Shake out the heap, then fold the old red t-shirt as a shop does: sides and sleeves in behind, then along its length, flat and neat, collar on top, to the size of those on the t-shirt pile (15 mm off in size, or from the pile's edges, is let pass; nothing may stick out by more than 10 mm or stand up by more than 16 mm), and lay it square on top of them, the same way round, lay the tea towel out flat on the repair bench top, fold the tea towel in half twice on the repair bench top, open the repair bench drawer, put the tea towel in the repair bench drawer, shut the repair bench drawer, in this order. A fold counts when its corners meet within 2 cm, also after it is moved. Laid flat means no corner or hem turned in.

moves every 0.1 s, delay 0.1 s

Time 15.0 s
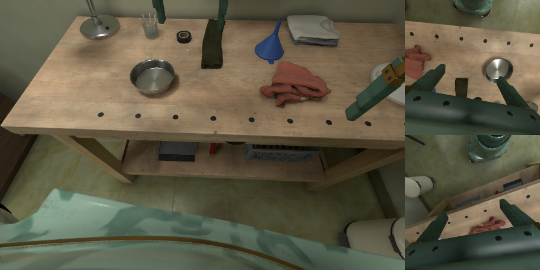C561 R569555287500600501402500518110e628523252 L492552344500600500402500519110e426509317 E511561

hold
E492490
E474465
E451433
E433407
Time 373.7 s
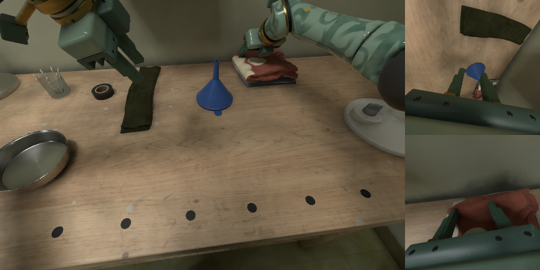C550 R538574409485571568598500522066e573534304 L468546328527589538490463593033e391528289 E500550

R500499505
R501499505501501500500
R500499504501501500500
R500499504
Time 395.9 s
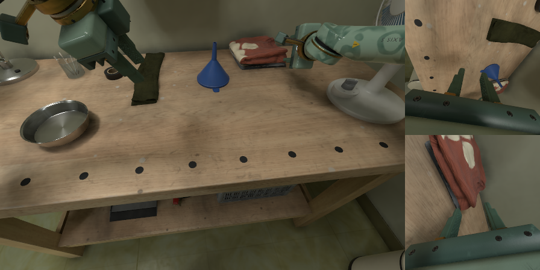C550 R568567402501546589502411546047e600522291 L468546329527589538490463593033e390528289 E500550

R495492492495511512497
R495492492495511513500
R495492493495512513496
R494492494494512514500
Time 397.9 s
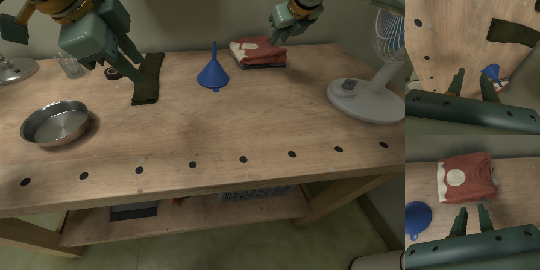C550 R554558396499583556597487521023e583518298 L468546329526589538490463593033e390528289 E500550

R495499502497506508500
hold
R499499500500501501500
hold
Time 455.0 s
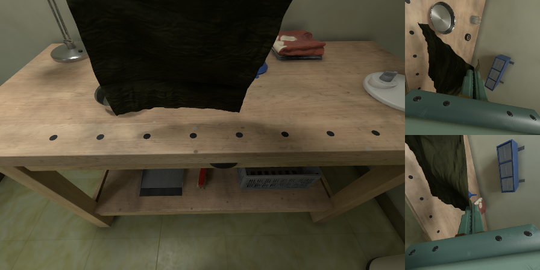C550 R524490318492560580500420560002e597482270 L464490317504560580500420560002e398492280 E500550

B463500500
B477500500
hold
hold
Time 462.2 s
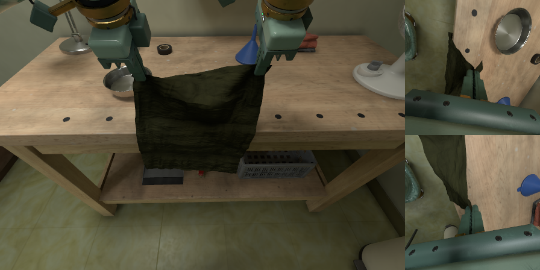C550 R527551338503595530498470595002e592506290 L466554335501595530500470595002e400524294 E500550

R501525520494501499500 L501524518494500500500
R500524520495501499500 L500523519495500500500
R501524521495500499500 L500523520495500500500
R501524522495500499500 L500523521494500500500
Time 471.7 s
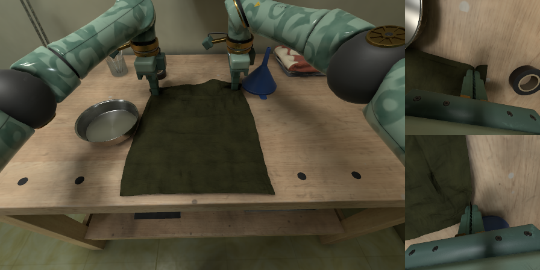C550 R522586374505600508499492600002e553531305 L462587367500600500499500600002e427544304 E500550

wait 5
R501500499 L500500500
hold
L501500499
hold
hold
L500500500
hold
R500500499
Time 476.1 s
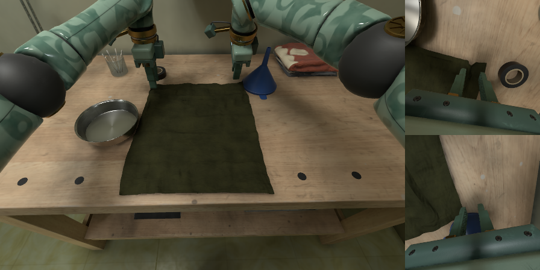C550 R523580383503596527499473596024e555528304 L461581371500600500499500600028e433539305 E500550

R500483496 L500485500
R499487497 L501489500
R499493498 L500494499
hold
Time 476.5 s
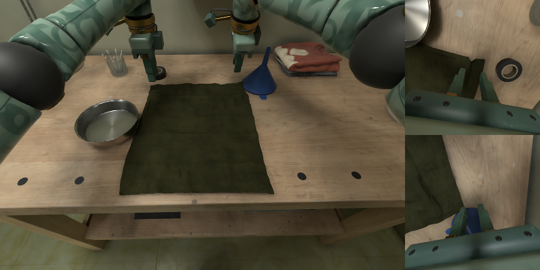C550 R523572382503596527499473596024e556524304 L461575371500600500499500600031e435535305 E500550

hold
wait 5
R501499499
hold
hold
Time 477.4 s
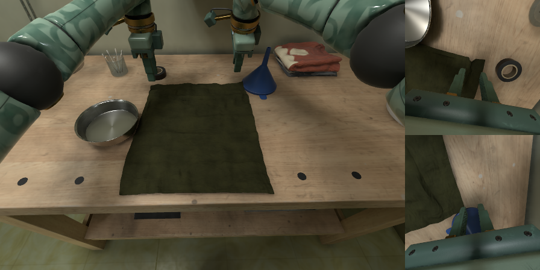C550 R523572382503596527499473596024e557524304 L461575371500600500499500600031e435535305 E500550

hold
R500500495499500500500 L499507499
R501500491 L498515498
R501499489498500500500 L498518497
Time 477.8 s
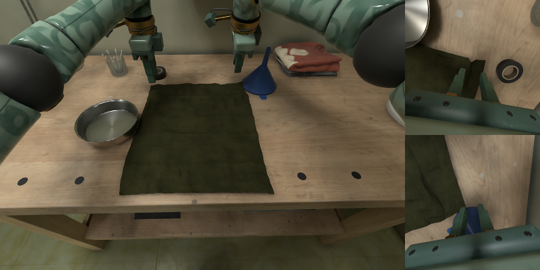C550 R523573381504597526499474597024e557524304 L461578371500600500499500600031e434536305 E500550

R500499487497500500500 L499516497
R500499486497500500500 L498513498
R500500484497500501503 L499511498
R501500483497500501500 L500508499
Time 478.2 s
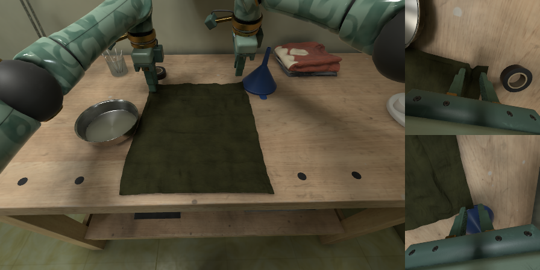C550 R524572375504597522499478597024e562522303 L460584370500600500499500600031e431541305 E500550

R501499481497500500500 L500507499501501500500
R501499479496500500500 L500505499
R501499478496500500500 L499503499
R501500477496500501500
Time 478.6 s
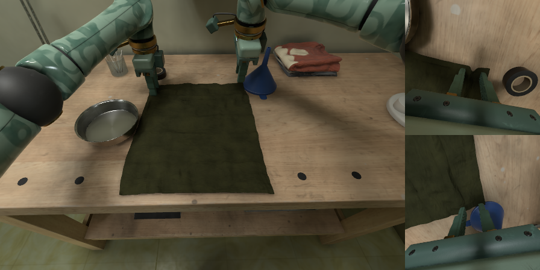C550 R524572367503598518499482598027e569520302 L460587370500600500500500600031e430543304 E500550

R501500477496500501503 L500500500500500500504
R501500477496500500500
R501501478496500500500 L500499501500500500506
R501501478496500500500 L500499503
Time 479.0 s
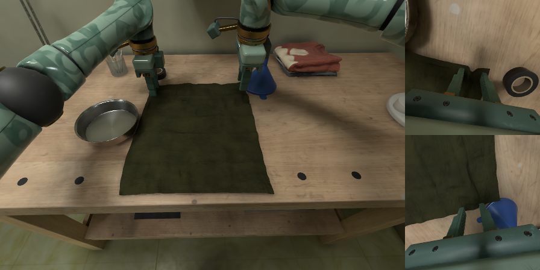C550 R525573357503599513499488599030e575518300 L460588370500600500499500600041e430543304 E500550

R501501479496500500500 L500499504500500500505
R501501479496501501500 L500499503
R500501478496500501503 L500499502
R501501477496500500500
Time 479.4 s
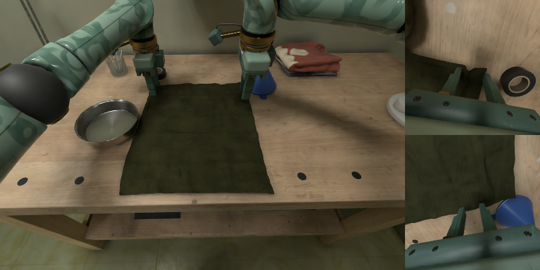C550 R525574348502600507499493600030e580517299 L460588371500600500500500600046e433542305 E500550

R501502477496500500500
R501503478497500500500 L500496499
R501504479498500500500 L500492499
R501503480498500500500 L501487499
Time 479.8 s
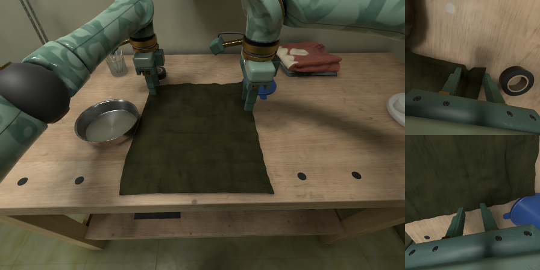C550 R526575339502600503499497600033e585517297 L460587372500600500500500600046e433542305 E500550

R501503482498500500500 L501485499
R501502489 L501489500
R500500496
L500500499
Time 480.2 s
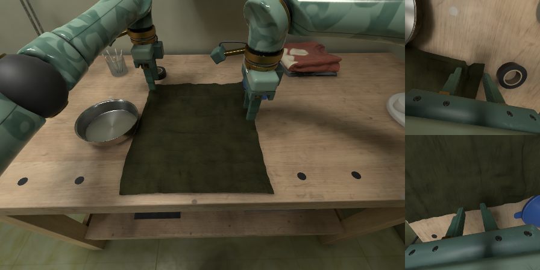C550 R526576333502600501499499600033e588518296 L460582372500600500499500600046e434539305 E500550

hold
hold
L499504497500500500492
L498508494500500500484
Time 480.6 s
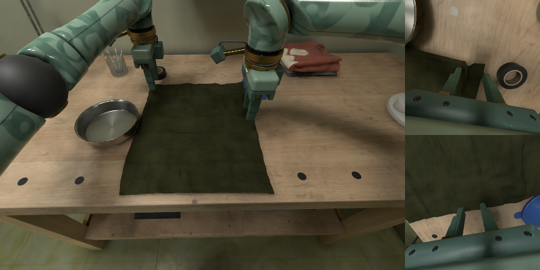C550 R526576333502600501499499600033e588518296 L460582372500600500499500600046e434539305 E500550

L497510493
L497509493500499500500
hold
L500501498
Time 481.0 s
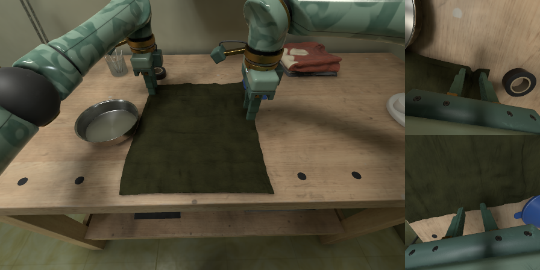C550 R526576333502600501499499600033e588518296 L459587369500600500499500600030e429543304 E500550

hold
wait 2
L500500500
L500501500
L500502499
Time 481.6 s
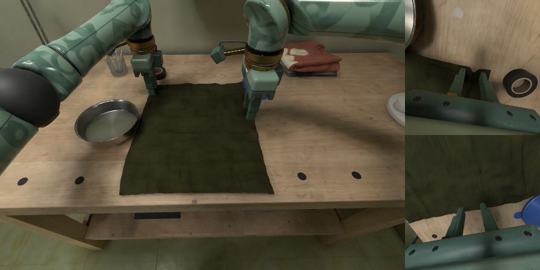C550 R526576333502600501499499600033e588518296 L459587369500600500499500600030e428544304 E500550

L500502499500501500500
L500502499
L500502499
L500502500
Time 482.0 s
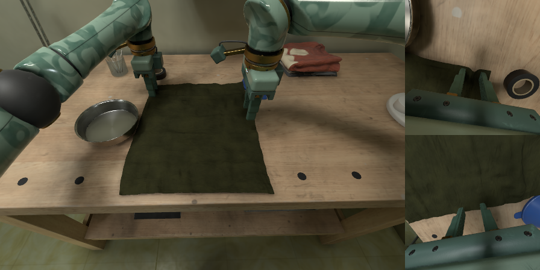C550 R526576333502600501499499600033e588518296 L459588369500600500499500600030e428544304 E500550

L500499500
hold
hold
hold
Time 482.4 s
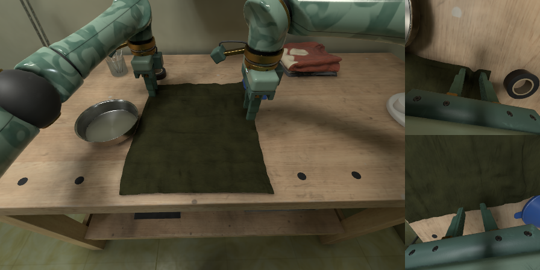C550 R526576333502600501499499600033e588518296 L459588369500600500499500600030e428544304 E500550

hold
L500500499
hold
L500501499
L500501500500500500504
hold
L500501501500499500509
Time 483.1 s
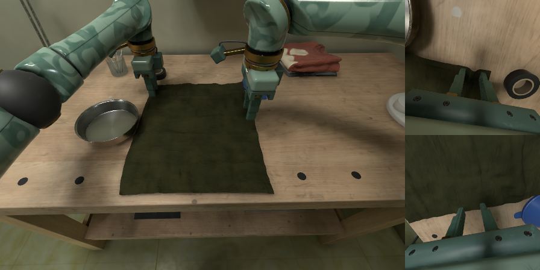C550 R526576333502600501499499600033e588518296 L459588369500600500499500600030e428544304 E500550

L500501502
L500501503500500500504
L500501504
L499501503500500500505
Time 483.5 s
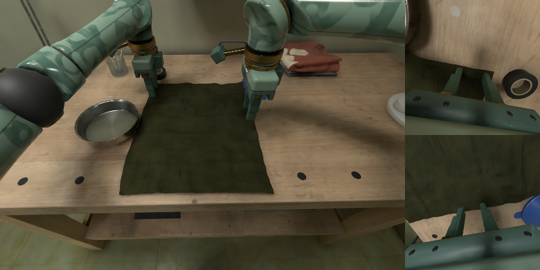C550 R526576333502600501499499600033e588518296 L459588370500600500499500600043e430544304 E500550

L499501502
hold
hold
L500501500
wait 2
L500495500
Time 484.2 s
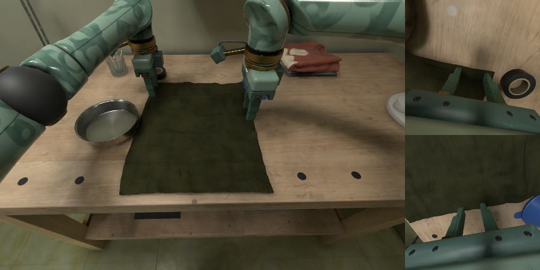C550 R526576333502600501499499600033e588518297 L459588371500600500499500600047e431543305 E500550

L501487500500500500497
L502479496
L504474490
L505475479
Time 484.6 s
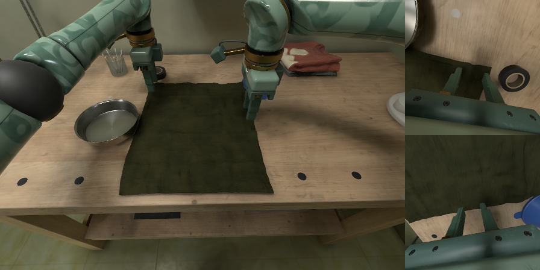C550 R526576333502600501499499600033e588518296 L460582370500600500499500600044e431541305 E500550

L505480469500500500496
L503489464
L502496463499500500497
L502500463
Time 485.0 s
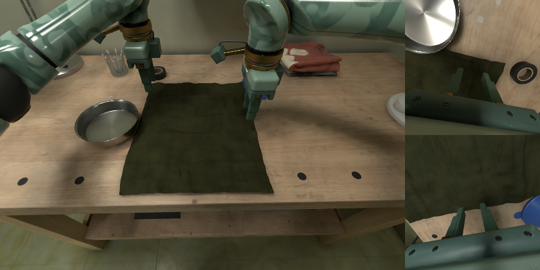C550 R526576333502600501499499600033e588518296 L461575357500600501499499600037e419540303 E500550

L502500463
L501500461
L501500461499500500497
L500500467
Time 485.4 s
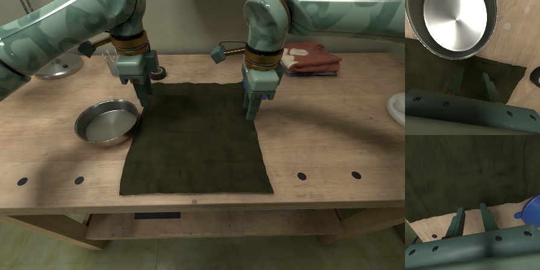C550 R526576333502600501499500600033e588518296 L462575343500600501499499600037e407539299 E500550

L500499476
L501500486
hold
hold
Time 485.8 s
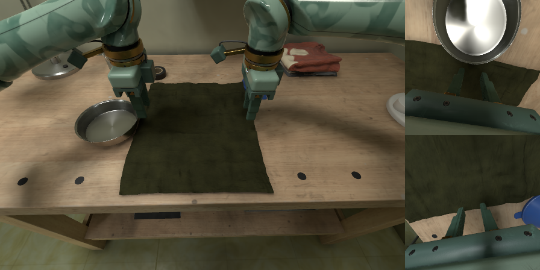C550 R526576333502600501499499600033e588518296 L462575332499600500499500600034e402538296 E500550

hold
R500502499500500500503 L501503499
R500505499500500501500 L501507499
R501509499 L502512499
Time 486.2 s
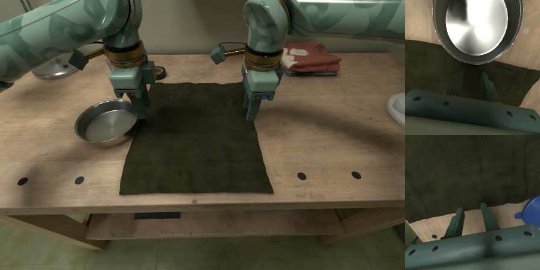C550 R526577333502600501499500600036e588518297 L462576332500600500499500600034e402538296 E500550

R501511498500500501500 L503514498500501499500
R500512498500500501500 L502515498
R500511499500500501500 L500513499
R500510499 L500513499
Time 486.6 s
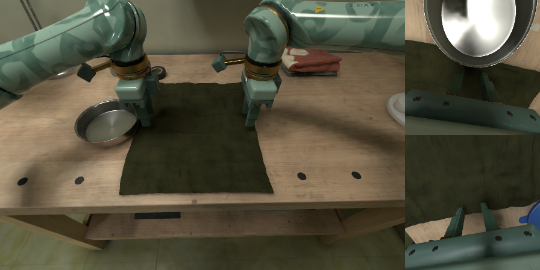C550 R526582333501600500499500600036e589521297 L463583332500600500500500600034e402543296 E500550

R501509499 L500511499
R501507499 L500508499e501510499
R500505499 L500506499
R500503500
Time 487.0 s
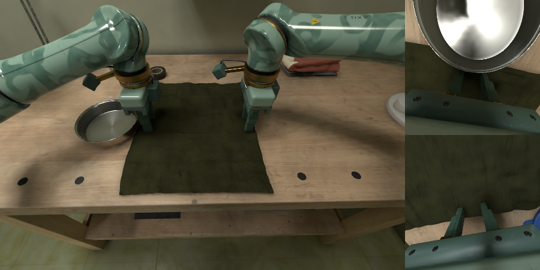C550 R526586333500600500499500600036e590524297 L463587332500600500500500600034e402547296 E500550

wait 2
R500499499
hold
R500500499 L500500500500499500500
R500501499 L500501500
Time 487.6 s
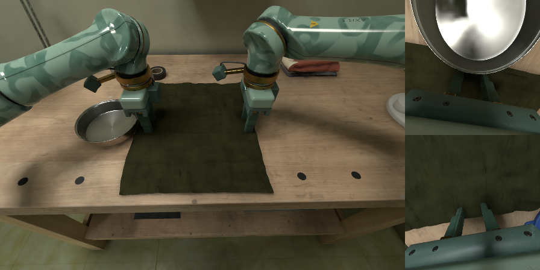C550 R526586333500600500499500600036e590524297 L463588332500600500500500600034e402548296 E500550

R500502499499500500500 L500502499
R500502500 L500502499
R500502500 L500502500
hold
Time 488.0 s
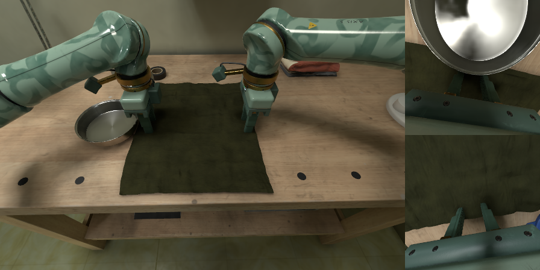C550 R526587333500600500499500600036e589525297 L463588332501600500499500600034e402548296 E500550

hold
hold
R500502499
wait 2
R500502499500500500490 L500502499500500501494
R500501499500500500490
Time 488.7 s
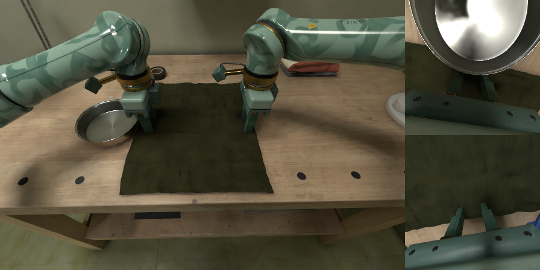C550 R526587333500600500499500600036e590525298 L463588332500600500499500600031e402549296 E500550

L500501500
R500501500500500500504
hold
hold
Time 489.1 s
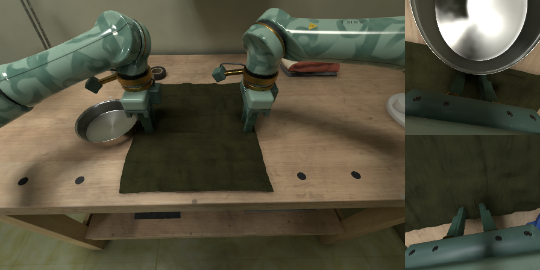C550 R526587333500600500499500600030e590525297 L463588332500600500499500600028e402548296 E500550

R500502500499500501490 L500501500500500500493
R500501500499500501490
R501501499500500500504
hold
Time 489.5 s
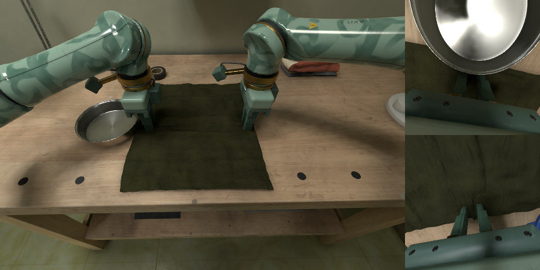C550 R526587333500600500499500600021e590525297 L463588332500600500499500600021e402548296 E500550

R500502500
hold
R500501500500500500490 L500502500500500500495
R500501500500500500490
L500501499
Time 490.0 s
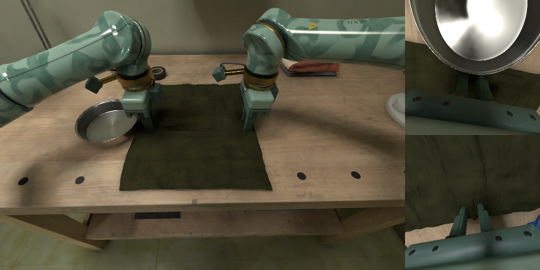C550 R526587333500600500499500600014e590525297 L463588332500600500499500600017e402548296 E500550

R500502499500500500504
R500501499500500500497 L500501500500500500493
hold
L500501500500500500503
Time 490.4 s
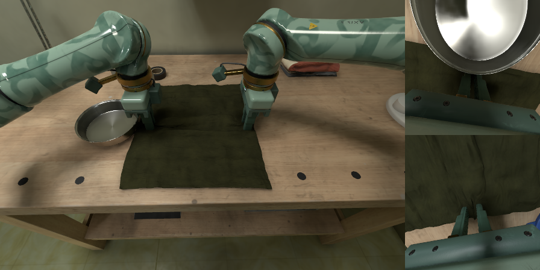C550 R526587333500600500499500600014e590525297 L463588332500600500499500600009e402548296 E500550

hold
R500502500500500500495 L500502500500500500497
hold
R501501500500500500504 L499501499
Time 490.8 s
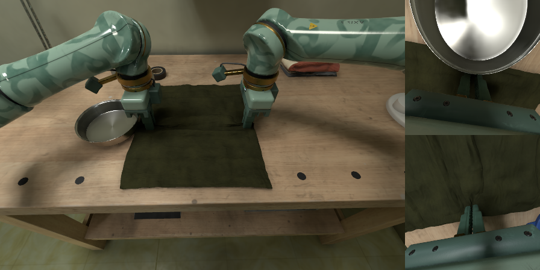C550 R526587333500600500499500600004e590525297 L463588332500600500499500600006e402548296 E500550

hold
R500502499500500500495 L500501500499500500495
R500501499 L500502500
hold
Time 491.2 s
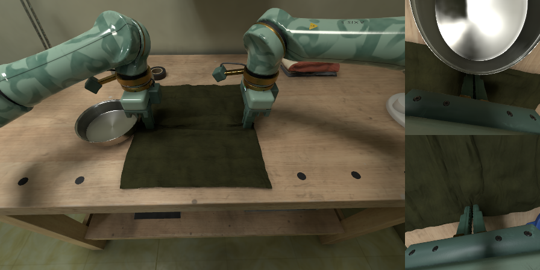C550 R526587333500600500499500600002e590525297 L463588332500600500499500600002e402548296 E500550

L500501500
R500502500
hold
hold
R500501500
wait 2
R503495499 L502496499501500500500
R505489499499500500500 L504490498
R505485497 L505485497
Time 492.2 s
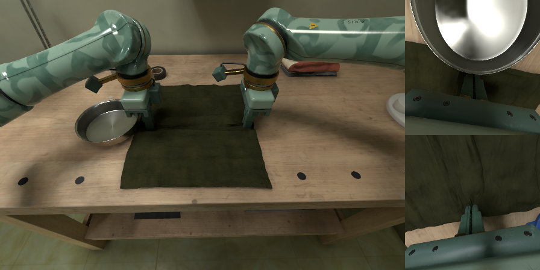C550 R527586333500600500499500600002e590524297 L464588332500600500499500600002e402548296 E500550

R505484495 L505483495
R505483492 L505483492
R504484490 L505484490
R503490493 L503490493
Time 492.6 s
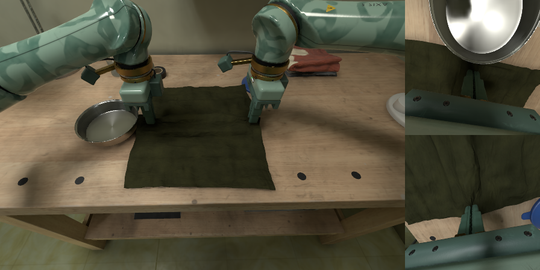C550 R529580331500600499499501600002e592520295 L466581330500600500499500600002e403542297 E500550

hold
hold
hold
L500499499
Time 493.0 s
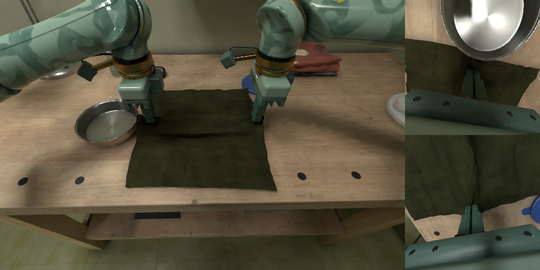C550 R530577329500600499499501600002e594519294 L466579328500600500499500600002e403540297 E500550

R500499499
R499495499 L500495499e500491499
R500489499501500500500e499490497 L500489499e499479496
R500482498e498482494 L500481498501500500500e499469493
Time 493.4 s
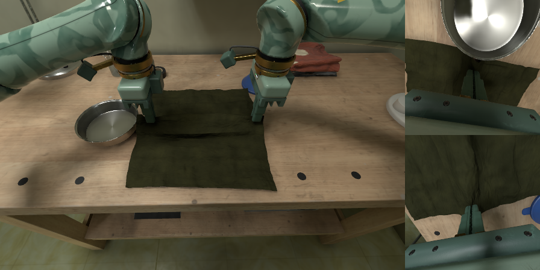C550 R530577329500600499499501600002e593519294 L466578328500600500499500600002e403539297 E500550

R500477498e497478493 L500477498e500466492
R500473499e496475493 L500473499e501465492
R500478500e497478494 L500477499e502471493
R500481500e497480494 L500480500e502476493
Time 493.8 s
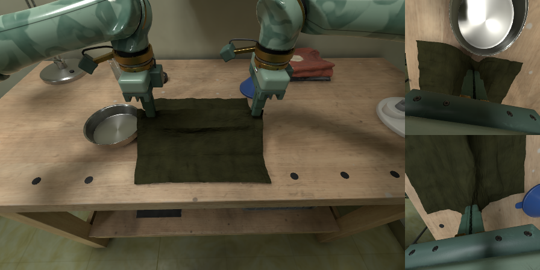C550 R530575333500600500499500600002e592517295 L467576332500600501499499600002e403532298 E500550

R500479499e497479494 L500479500e503475493
R500477499501500500500e497477493 L500478499e503474493
R500479499e497478494 L500479499e503475493
R500479500e496478494 L500479500e503475494
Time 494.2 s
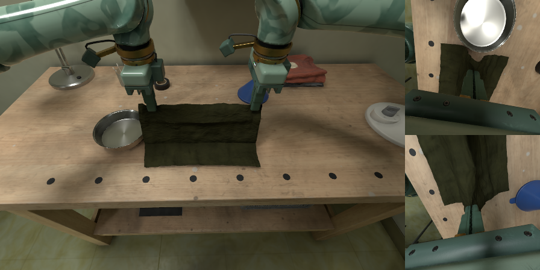C550 R530575337500600500499500600002e591517297 L466576336500600501499499600002e404530299 E500550

R501481500e496479495 L500481500e502478494
R500481499e496480495 L500480499e502478494
R500478500e496478495 L500478499e503476494
R500477500500500500500e495477495 L500478500e504475495
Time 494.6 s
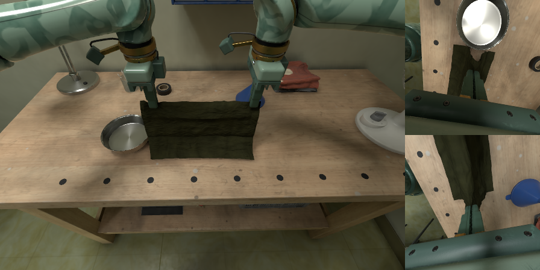C550 R530576341500600500499500600002e589517298 L466577340500600501499499600002e406529300 E500550

R501482500e496481496 L500482500e504479496
R500485500e497483497 L500485500e503481496
R500488500e496484497 L500488500e502484496
R500494500500500500500e497490499 Le502490498
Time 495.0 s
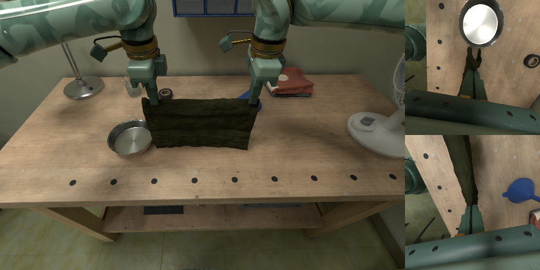C550 R530577345500600500499500600002e587517300 L467578344500600500499499600002e407528302 E500550

hold
hold
hold
hold
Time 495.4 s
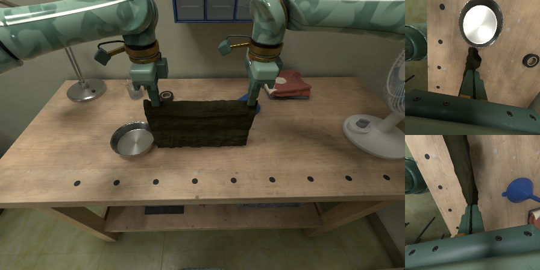C550 R530579346500600500499500600002e587518301 L466580345500600501499499600002e408529303 E500550

L500498499
hold
hold
hold
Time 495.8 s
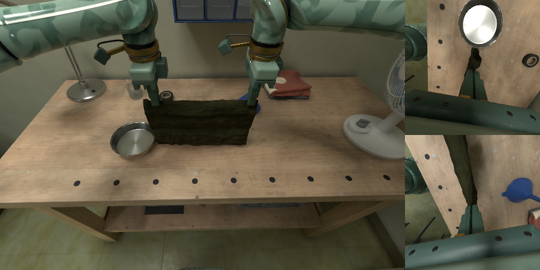C550 R530579346500600500499500600002e587518301 L466580345500600501499499600002e408529302 E500550

hold
hold
hold
hold
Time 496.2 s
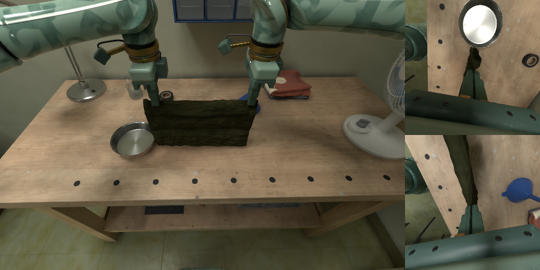C550 R530579346500600500499500600002e587518301 L466580345500600501499499600002e408529302 E500550

hold
hold
hold
hold
